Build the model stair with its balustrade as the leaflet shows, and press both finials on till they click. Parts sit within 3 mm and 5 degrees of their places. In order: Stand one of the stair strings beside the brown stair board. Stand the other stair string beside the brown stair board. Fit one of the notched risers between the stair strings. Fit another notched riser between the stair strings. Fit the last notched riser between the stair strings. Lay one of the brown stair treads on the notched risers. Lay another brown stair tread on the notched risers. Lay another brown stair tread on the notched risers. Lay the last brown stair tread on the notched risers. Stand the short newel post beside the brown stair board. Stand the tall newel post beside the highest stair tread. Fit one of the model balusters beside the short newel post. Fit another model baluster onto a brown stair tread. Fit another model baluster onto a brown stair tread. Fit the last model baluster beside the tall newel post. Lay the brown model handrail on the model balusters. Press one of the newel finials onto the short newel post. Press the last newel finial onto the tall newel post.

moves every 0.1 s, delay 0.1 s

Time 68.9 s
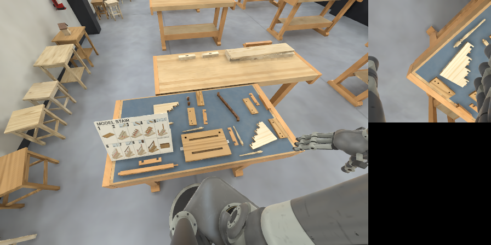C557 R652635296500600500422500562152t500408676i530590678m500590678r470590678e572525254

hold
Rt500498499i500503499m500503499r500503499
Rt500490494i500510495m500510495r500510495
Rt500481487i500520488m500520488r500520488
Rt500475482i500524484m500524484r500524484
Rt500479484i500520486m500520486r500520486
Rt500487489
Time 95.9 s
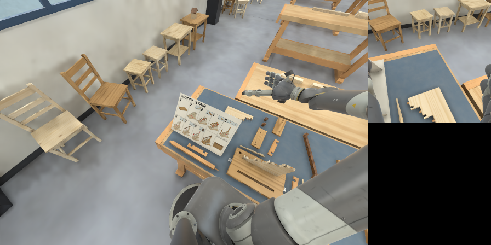C557 R606625394440544567574499567152t500399671i530599673m500599674r470599673e602547278

R502534508490474486500
R501535508492474485500
R500536508493473485500
R500536508494473484500
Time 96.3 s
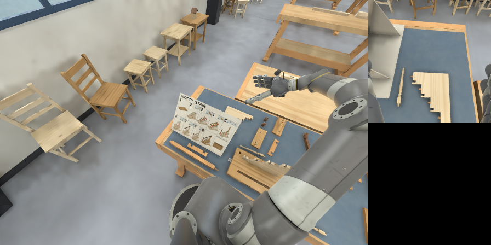C557 R606641397431565533542498591152t500399671i530599673m500599674r470599673e606567297

R500536508496473484500
R498535507498473484500
R498536507500473483500
R498536507502472483500
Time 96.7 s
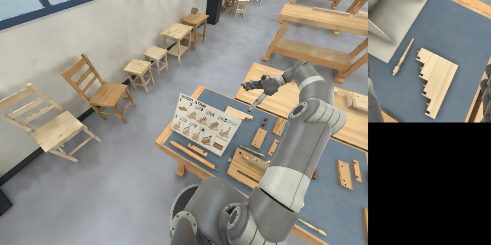C557 R607657399442581502501498600152t500399671i530599673m500599674r470599673e600589313

R497536506504472484500
R497536506505473484500
R498535505506473484500
R499536505508472485500
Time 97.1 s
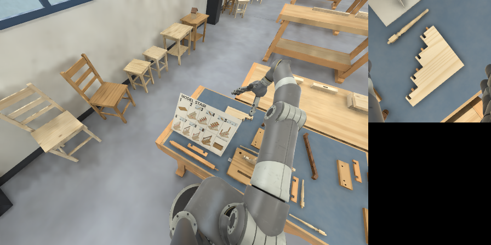C557 R606674402466593488460498592152t500399671i530599673m500599674r470599673e591597320

R499536505510473486500
R499535505511474487500
R498532504511476489500
R498531503510480492500
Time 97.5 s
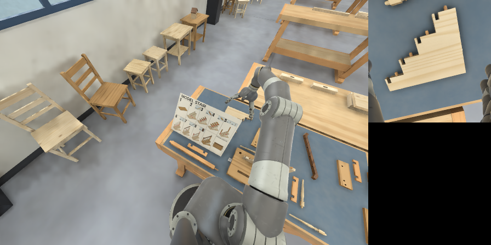C557 R606690404490599492426498568152t500399671i530599673m500599674r470599673e587589320

R499526501508486494500
R500520500505491496500
R500513501503495498500
R499508500
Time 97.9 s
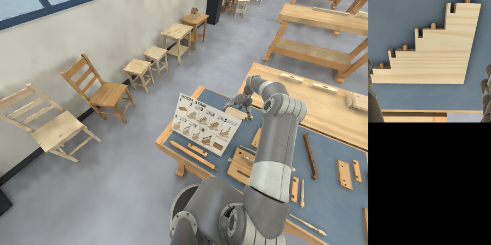C557 R606701405499600499414499552152t500399671i530599673m500599674r470599673e586587319

R500503500
hold
hold
R500504501
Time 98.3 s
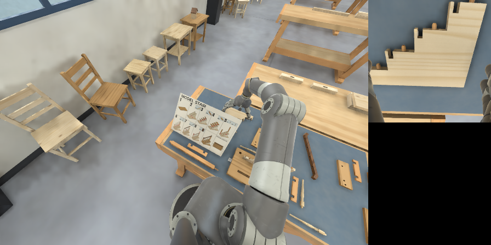C557 R606702405499600500414499551152t500399671i530599673m500599674r470599673e587588319

R500508502
R500514503501500501500
R501518503
R501519501
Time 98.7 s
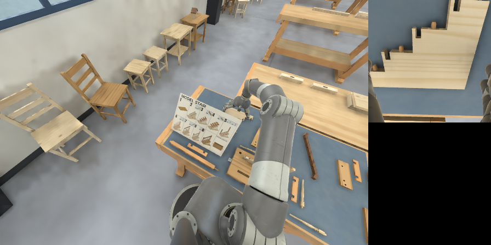C557 R606707406498600501414498551152t500399671i530599673m500599674r470599673e587592320

R500516501
R499510500
R500505500
R500502499
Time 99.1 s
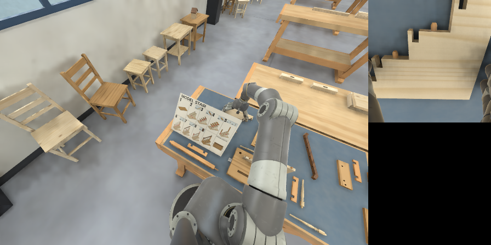C557 R606713406498600501414498551152t500399671i530599673m500599674r470599673e587596321

R500501499
hold
hold
Rt500506504i500496503m500493504r500494504
hold
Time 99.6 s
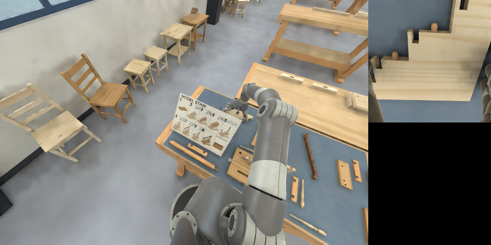C557 R606713406499600501414498551152t500399672i530599673m500598674r470599674e587596321

Rt500507504i500495503r500493504
Rt500509503i500493503m500494502r500492502
Ri500493502m500493501r500492501
Rt500501500i500495502r500495501
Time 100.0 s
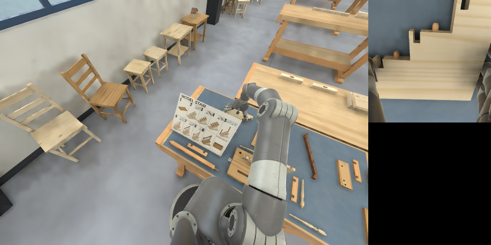C557 R607713406499600501414499551152t500404674i530591677m500591677r470590677e587595321

R499503500t500498499i500495501m500502500r500502500
R500502500t500498499i500493501
hold
Rt500509504i500497501m500493502r500494502
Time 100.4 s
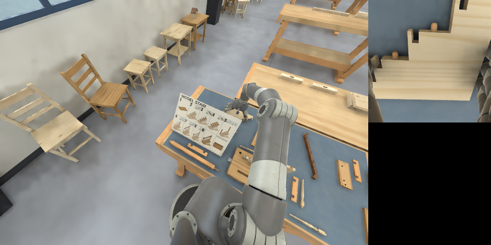C557 R606713406499600501414498551152t500401672i530588677m500593677r470592677e587596321

Rt500522509i500493503m500485504r500487504
Rt500534512i500486506m500480506r500481506
R500503500t500537511i500481506m500482505r500482505
Rt500538511i500479505m500480504r500480504
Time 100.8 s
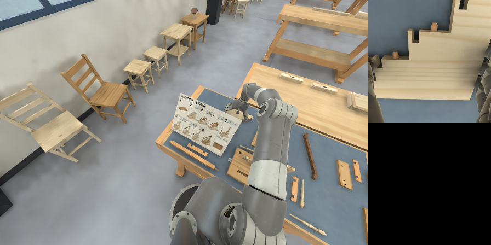C557 R607712406499600501414498551152t500404674i530588678m500588678r470588678e587596322

Rr500481504
hold
hold
R500498500
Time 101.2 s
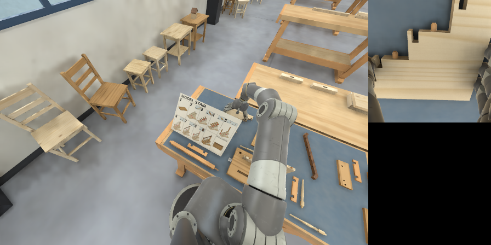C557 R607712406499600501414499551152t500404674i530587678m500587678r470587678e587596322

R501493499
R501482500
R500469500
R500459500
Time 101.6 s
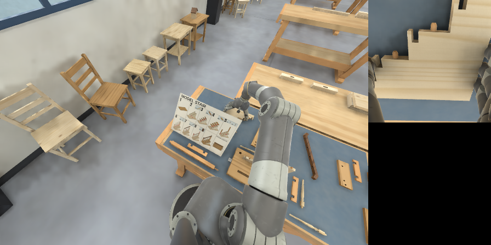C557 R606705406498600501414498551152t500404674i530586678m500587678r470587678e587590320

R500456500
R501451500
R501447500
R500447500
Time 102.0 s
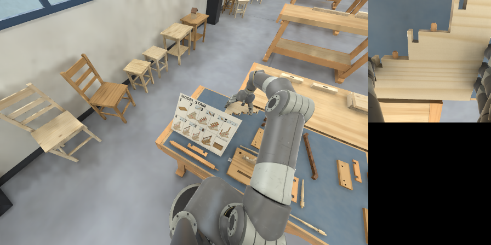C557 R607684406498600502414498551152t500404674i530586678m500587678r470587678e586578316

R499450500
R500452500
R501451500
R500448500
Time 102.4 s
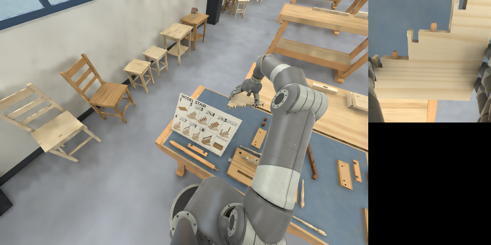C557 R607662406498600502414498551152t500404674i530586678m500587678r470587678e584570312

R500446500
R500447500
R500451500
R501455500
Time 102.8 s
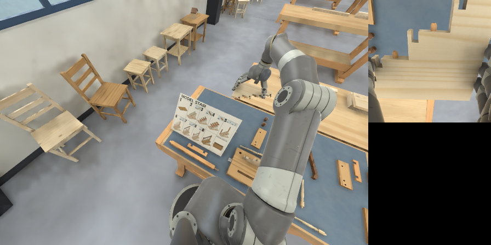C557 R607639406498600502414498551152t500404674i530586678m500587678r470587678e581565310

R500460500
R500472500
R500484500
R500494500
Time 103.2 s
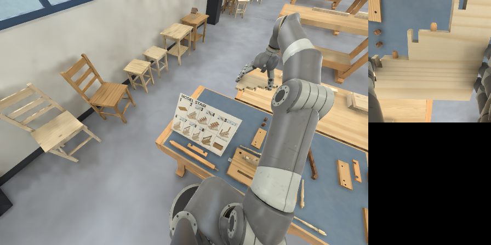C557 R607626406498600502414498551152t500404674i530586678m500587678r470587678e580565311

hold
hold
Rt500537511i500480505 B497500499
B489500494
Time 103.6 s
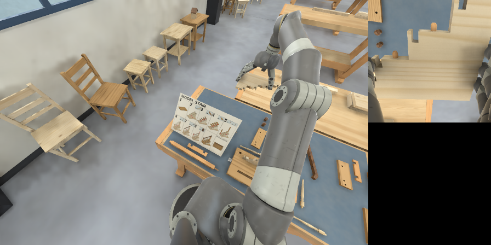C557 R607626406498600501414498551152t500404674i530586678m500587678r470587678e580566310

B478500487
B467501480
B458501475
R501498498 B449501471
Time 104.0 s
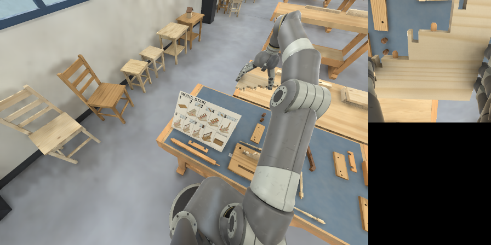C557 R607626406498600501414498551152t500404674i530586678m500587678r470587678e580566311

R500499499 B443502468
B438502465
B436502465
B435502465
